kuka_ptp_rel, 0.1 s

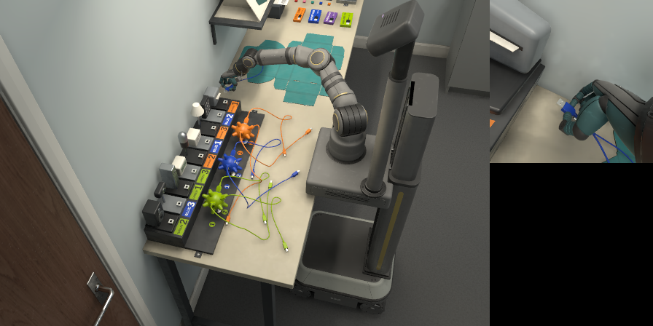R joints 62 72 60 65 -58 35 13, 615 -261 54, 5 16 -99, 96 -29 0, 5, tips 15 26 90, 15 50 92, 6 38 53. Torso joints 575. Base. Camera -5 1250 1491, 23 -60 -77, -96 -28 -7

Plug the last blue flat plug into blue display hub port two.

PTP_REL {A1 2.51, A2 -2.37, A3 -0.65, A4 4.71, A5 -0.25, A6 -1.82, A7 2.06}
GRIP(0.0)
